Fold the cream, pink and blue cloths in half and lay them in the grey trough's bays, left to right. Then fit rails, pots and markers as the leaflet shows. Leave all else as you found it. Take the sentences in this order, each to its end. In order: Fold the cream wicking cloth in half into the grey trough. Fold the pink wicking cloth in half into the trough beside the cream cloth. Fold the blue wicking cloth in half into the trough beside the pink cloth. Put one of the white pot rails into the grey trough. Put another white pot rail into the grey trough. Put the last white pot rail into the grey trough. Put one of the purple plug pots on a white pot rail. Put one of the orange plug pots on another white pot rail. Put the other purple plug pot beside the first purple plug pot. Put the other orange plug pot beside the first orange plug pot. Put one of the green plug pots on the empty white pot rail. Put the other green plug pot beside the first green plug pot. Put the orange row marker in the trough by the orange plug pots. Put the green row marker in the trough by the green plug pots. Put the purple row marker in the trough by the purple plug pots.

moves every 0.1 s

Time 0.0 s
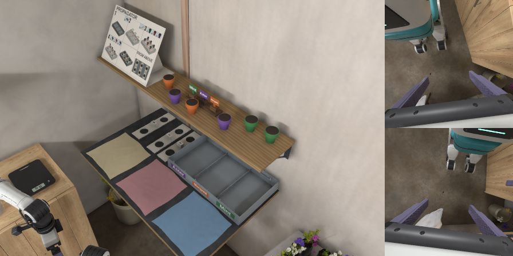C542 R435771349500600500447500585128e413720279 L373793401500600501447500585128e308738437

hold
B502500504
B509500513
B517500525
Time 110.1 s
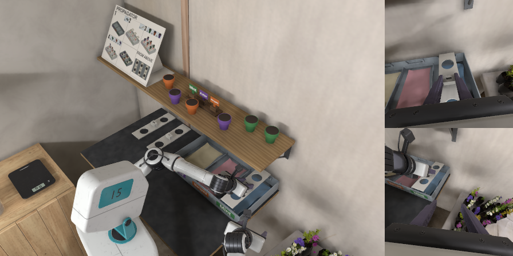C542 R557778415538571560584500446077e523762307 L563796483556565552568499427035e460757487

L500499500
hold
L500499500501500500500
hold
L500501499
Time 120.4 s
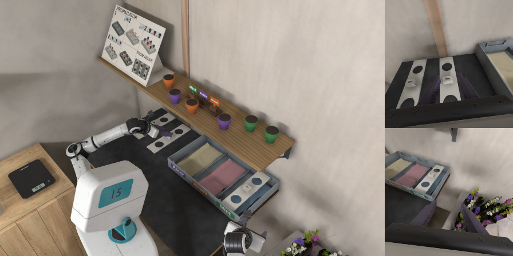C542 R557778415538571560584500446077e523762307 L465803581555564553570499428053e360782521

L502521512501499500500
L503518508
L504514505
L504511504
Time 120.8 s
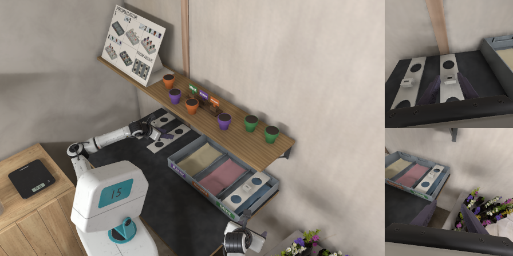C542 R557778415538571560584500446077e523762307 L466811584555564554570500429053e361783521

L504509503
L503507502
L502505502
hold
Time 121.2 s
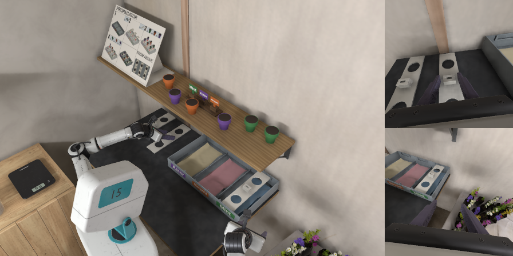C542 R557778415538571560584500446077e523762307 L468813585555564554570500429053e362783521

hold
L500500500
hold
L500501500500500500460
L500500500500500500460
L500500500500500500460
L500500500500500500461
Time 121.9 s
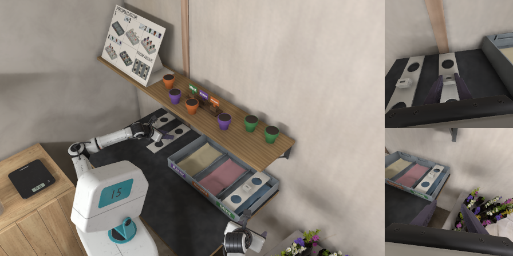C542 R557778415538571560584500446077e523762307 L468814585555564554570500429035e362783521

hold
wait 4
L500497500
L500494500
L500489500
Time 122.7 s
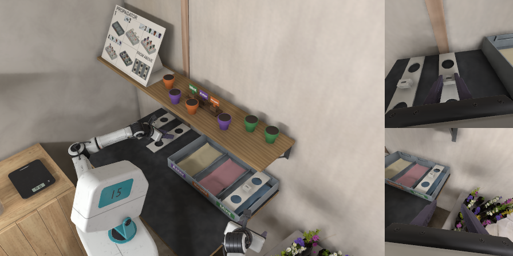C542 R557778415538571560584500446077e523762307 L468812585555564554570500429035e362783521

L499487499
L499483499500501500500
L499478499
L499472498
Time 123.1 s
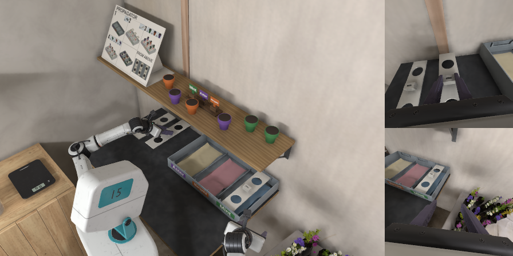C542 R557778415538571560584500446077e523762307 L467804585555564553569500428035e362782522

L499471498
L500477497e505492501
L504487495e504492501
L512494487500500500500
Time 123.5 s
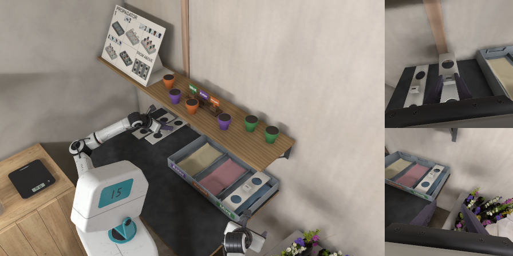C542 R557778415538571560584500446077e523762307 L468795583555564553570500428035e364779522

L521499477
L527499471500501500500
L530499468
L530500467500501500500
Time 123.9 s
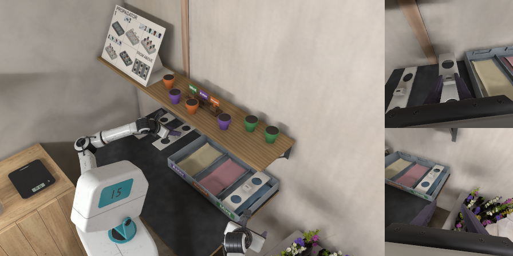C542 R557778415538571560584500446077e523762307 L480795570556564553569500428035e371775525

L530500467
L531500466e525485504
L533499465500501500500e529483503
L533499464e532484502
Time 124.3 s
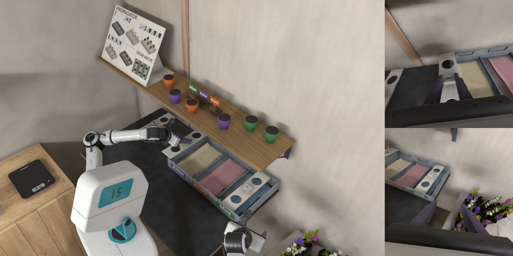C542 R557778415538571560584500446077e523762307 L494795555556565552568500427035e382769527

L534500463e535485501
L534500463e538486499
L534500463e539485496
L532500465
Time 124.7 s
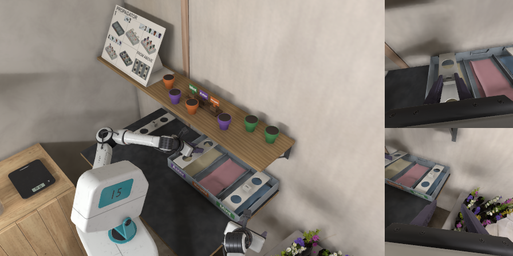C542 R557778415538571560584500446077e523762307 L509795538556565552568500427035e399763526

L531499467
L529500469
L527499471
L523499474
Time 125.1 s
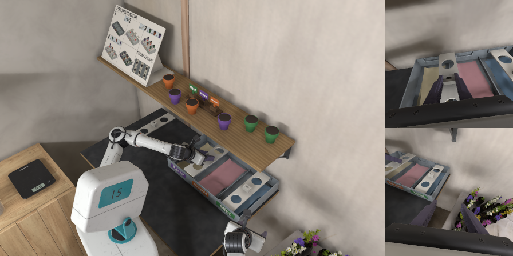C542 R557778415538571560584500446077e523762307 L522795525556565552568500427035e415758522

L521500477e525492489
L519501480e522492489
L517501483
L515503486
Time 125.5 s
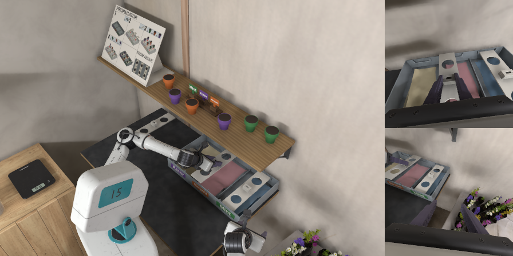C542 R557778415538571560584500446077e523762307 L530796517556565552568500427035e425756518

L514503487
L513503489
L511502491
L507502494
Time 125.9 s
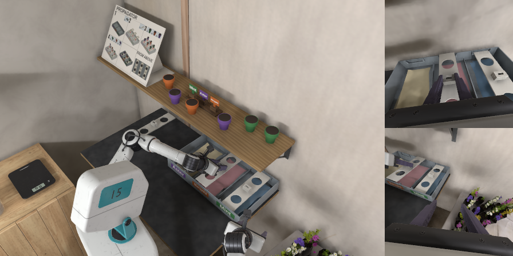C542 R557778415538571560584500446077e523762307 L535797512556565552568500427035e432756515

hold
hold
hold
L500500499
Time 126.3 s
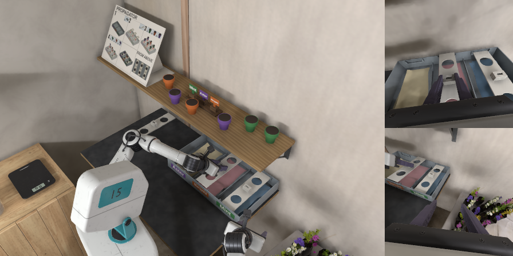C542 R557778415538571560584500446077e523762307 L536797512556565552568500427035e432756514

L501501498
L501502498
L500502499
L500503500
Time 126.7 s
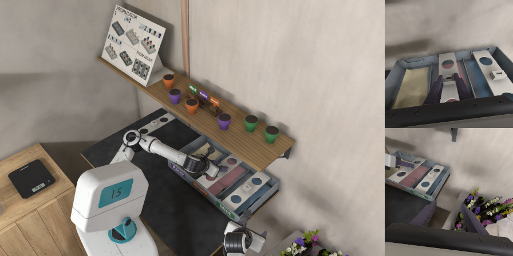C542 R557778415538571560584500446077e523762307 L536798511556565552568500427035e433756514

L500503500
L500503500
L499502500
L499502500
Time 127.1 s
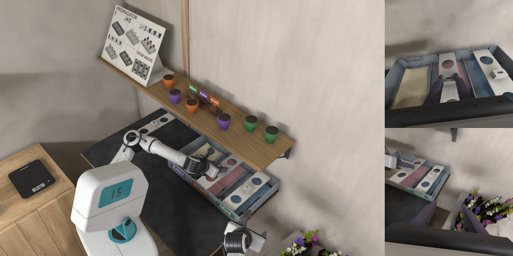C542 R557778415538571560584500446077e523762307 L536799511556564552568500427035e433757514

L500502500
hold
hold
L500500500
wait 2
L500501500
L499502501
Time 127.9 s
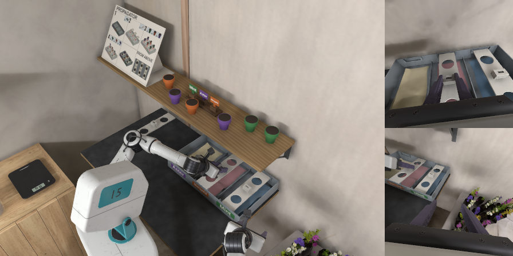C542 R557778415538571560584500446077e523762307 L536800511556564552568500427035e433757514

L499503501
L499503501
L500503500
L500503500
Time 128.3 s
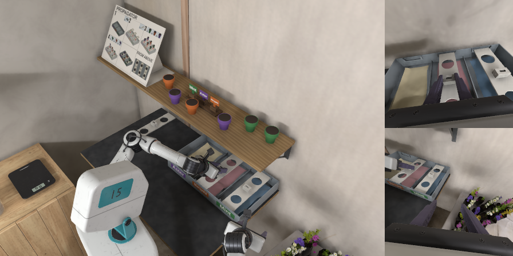C542 R557778415538571560584500446077e523762307 L536801512556565552568500427035e433758515

L500503499
L500503500
L500502500
L500502500
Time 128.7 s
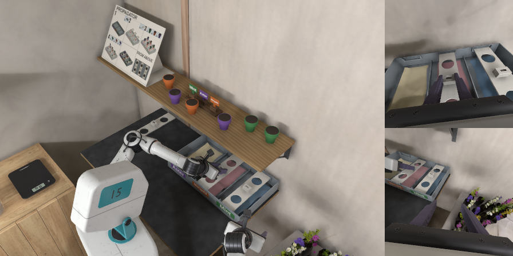C542 R557778415538571560584500446077e523762307 L536802512556564552568500427035e433758515

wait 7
L500504500
L500505500
hold
hold
L500503500
L500501500
hold
hold
L500501500499500501518
hold
hold
hold
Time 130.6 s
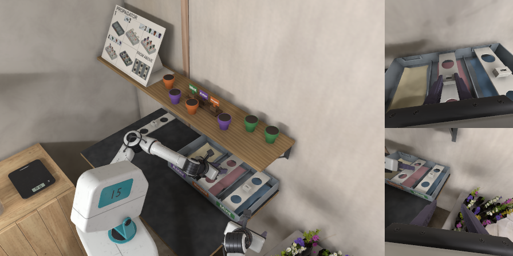C542 R557778415538571560584500446077e523762307 L536802512557564552568500427035e433758515

hold
hold
hold
hold
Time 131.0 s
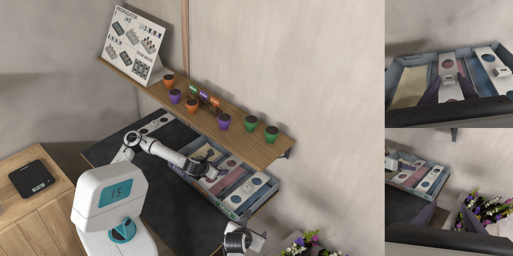C542 R557778415538571560584500446077e523762307 L536802512556565552568500427053e433758515

L499495499
L498490498
L497488497
L495488497
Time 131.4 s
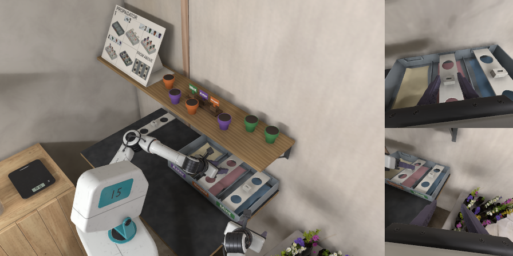C542 R557778415538571560584500446077e523762307 L534799511556565552568500427053e432757515

L492489497
L489489499
L482490503e485493504
L477491508e477494508
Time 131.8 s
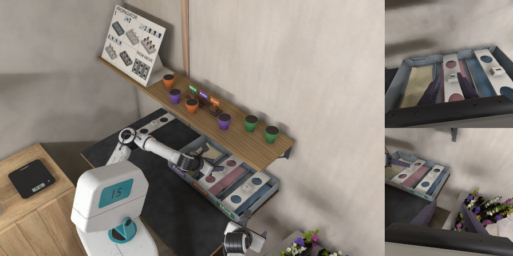C542 R557778415538571560584500446077e523762307 L528794511556565552568500427053e428754516

L476494514
L477498519
L476501523
L474501526
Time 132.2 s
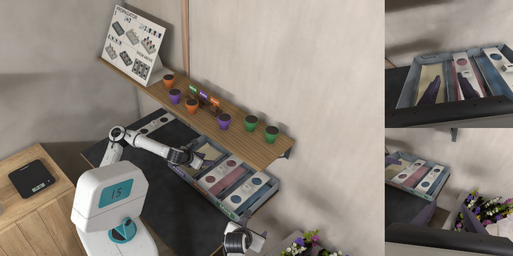C542 R557778415538571560584500446077e523762307 L517793520556564552568500427053e416756521

L471501530
L468501534e459510510
L466501537
L465500537
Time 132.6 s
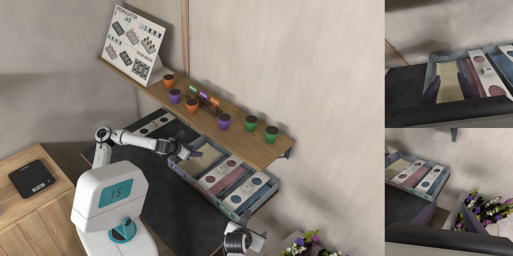C542 R557778415538571560584500446077e523762307 L503793535556564552568500427053e398761526

L471501530500500500500
L478501524
L481501521
L480501522
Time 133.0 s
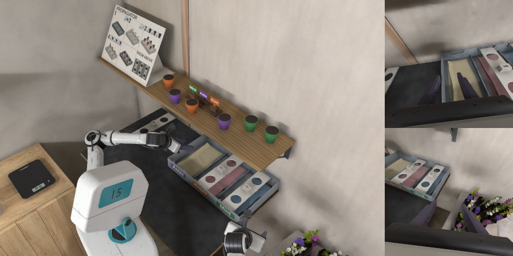C542 R557778415538571560584500446077e523762307 L493793546556564552568500426053e384767527

L473501529
L466501537
L464501539
L465502538
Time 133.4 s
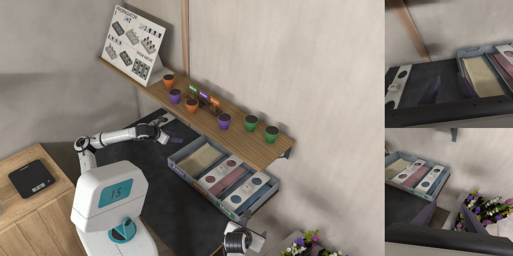C542 R557778415538571560584500446077e523762307 L478794561556564552568500426053e371775525

L466502538
L466502538
L466503538
L466504539
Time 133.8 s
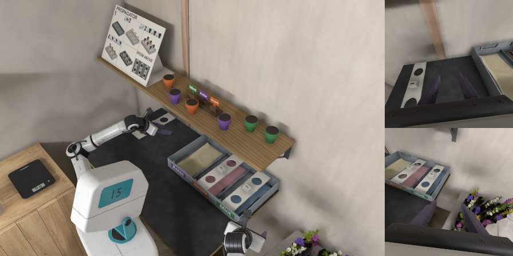C542 R557778415538571560584500446077e523762307 L463795578556564552568500426053e361781521

L466504539
L467505538
L470506536
L473507534
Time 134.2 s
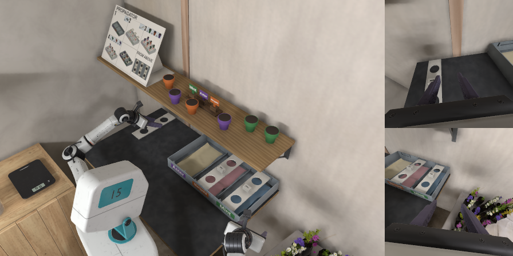C542 R557778415538571560584500446077e523762307 L449798595556565552568500426053e356784518

L477508530
L481508525
L487510521
L492513519
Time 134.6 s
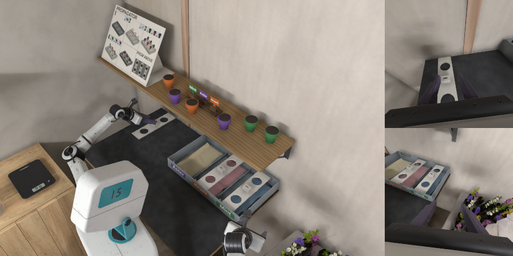C542 R557778415538571560584500446077e523762307 L441802605556565552568500426053e356784518

L498516517
L503518515
L504517510
L504514506
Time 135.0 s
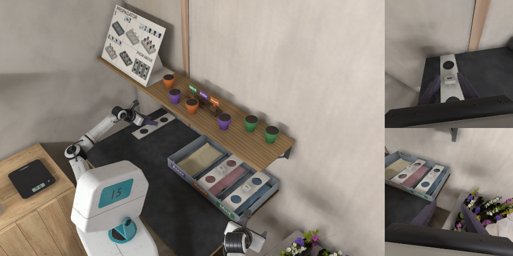C542 R557778415538571560584500446077e523762307 L442809611556565552568500427053e358784519

L504511504
L504510503
L503508502
L502505502
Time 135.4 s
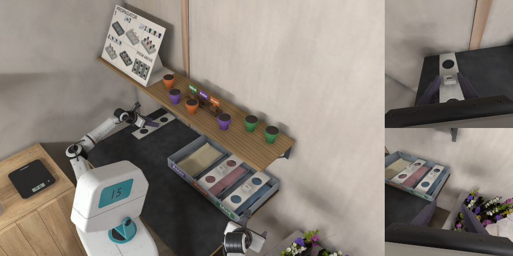C542 R557778415538571560584500446077e523762307 L444813612556565552568500427053e359784520

L501503501
hold
hold
hold
L500500500500500499460
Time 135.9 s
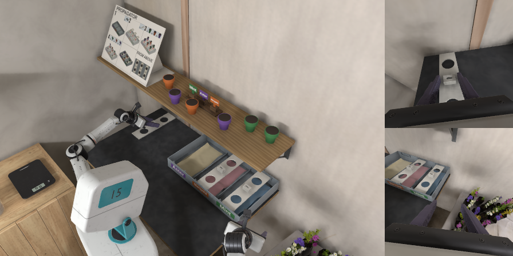C542 R557778415538571560584500446077e523762307 L444814612556565552568500427053e359784520

L500500500500500499460
L499500500500500500460
L500500500
L500500500500500500460
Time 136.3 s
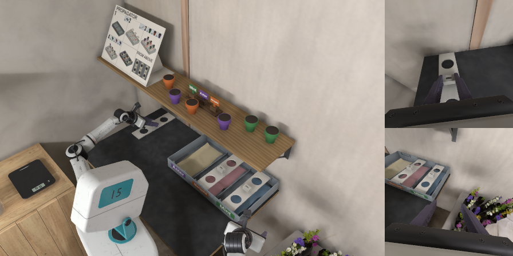C542 R557778415538571560584500446077e523762307 L444814612556564552568500427035e359784520

L500500500500500500490
L500500500500500500490
L500500500500500500490
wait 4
L500497500
L499493500
L499490499
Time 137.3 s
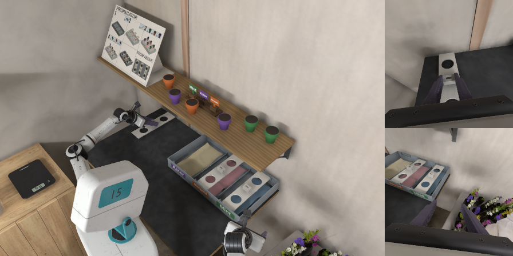C542 R557778415538571560584500446077e523762307 L444812612556564552568500427035e359784520

L500488498
L501485497
L502483495
L505480491
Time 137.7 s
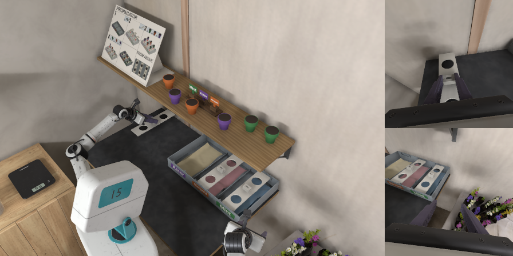C542 R557778415538571560584500446077e523762307 L444805611556564552568500427035e359783520

L509478486
L512482482
L515487480
L519491478
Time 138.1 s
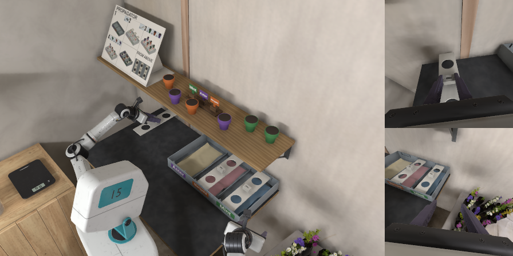C542 R557778415538571560584500446077e523762307 L450798603556564552568500427035e360782520

L523493475
L527495471
L529496468
L530497466
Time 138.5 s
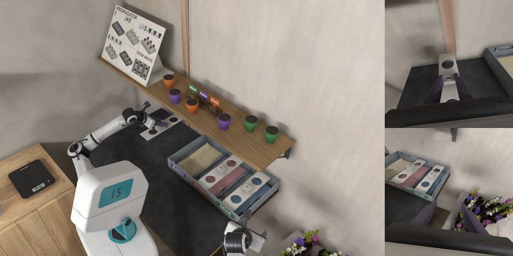C542 R557778415538571560584500446077e523762307 L462796590556564552568500427035e362782521

L531497466
L531498466
L531499466e515490505
L531500466
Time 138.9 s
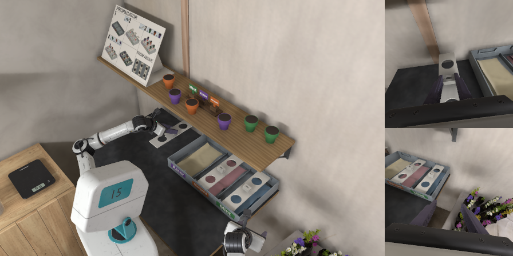C542 R557778415538571560584500446077e523762307 L476795575556564552568500427035e368779524

L532499465
L532501465
L532500466
L530500467
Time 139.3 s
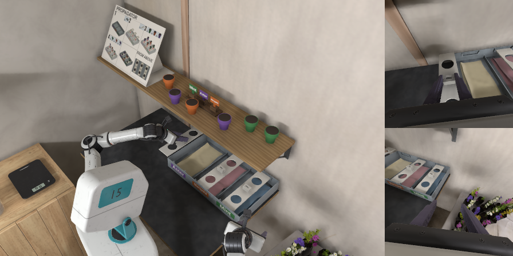C542 R557778415538571560584500446077e523762307 L490795559556564552568500427035e378775527

L528500470
L524499474
L521500478e523488500
L519501481e521489499
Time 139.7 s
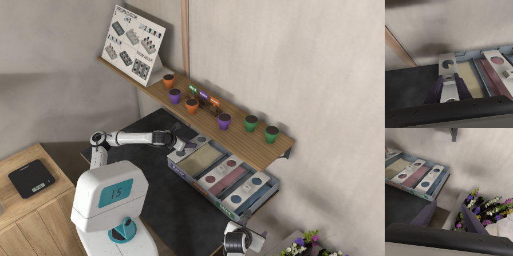C542 R557778415538571560584500446077e523762307 L500796548556564552568500427035e390771528

L516501484e519493499
L514502487e516498500
L513503489
L511503491
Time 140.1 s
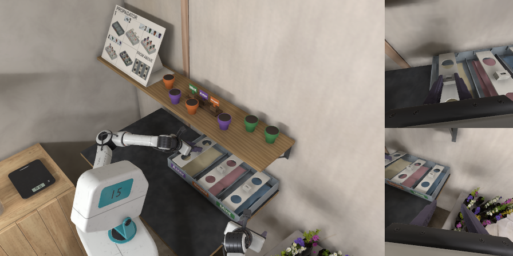C542 R557778415538571560584500446077e523762307 L507797543557564552568499427035e397769528

L509503493
L505502495
hold
L500500500500500501500
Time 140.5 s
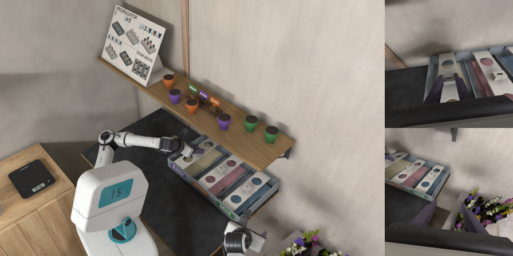C542 R557778415538571560584500446077e523762307 L508797541557564552568500427035e400769528

hold
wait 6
L500500500
L500501499
L501503499
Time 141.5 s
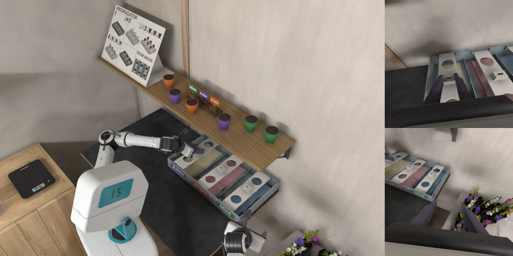C542 R557778415538571560584500446077e523762307 L509798541556565552568500427035e400768528

L501504500
L500503500
L499503500
L500503500
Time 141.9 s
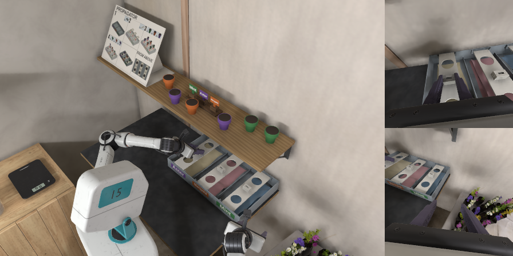C542 R557778415538571560584500446077e523762307 L509799541556564552568500427035e400769528

L500504500
L500503500
L500503500
hold
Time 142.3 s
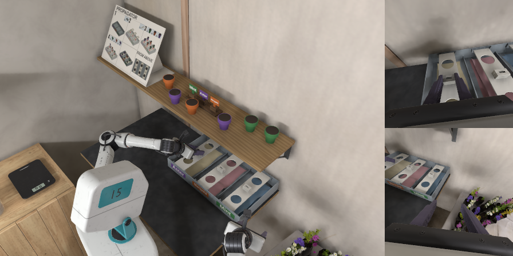C542 R557778415538571560584500446077e523762307 L509801541556565552568500427035e400770528

hold
hold
L500501500
L500502500
L500503500
